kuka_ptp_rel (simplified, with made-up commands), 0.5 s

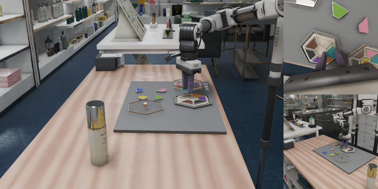R joints 88 76 -99 124 -107 91 37, 594 -155 55, 0 0 -100, 1 -100 0, 27. Torso joints 631. Base. Camera 1259 870 479, -39 -86 -35, -91 42 -2

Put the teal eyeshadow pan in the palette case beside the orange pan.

PTP_REL {A1 -0.08, A2 -0.78, A3 -2.06, A4 -0.54, A5 -2.25, A6 -1.28, A7 0.09}
GRIP(24.0)
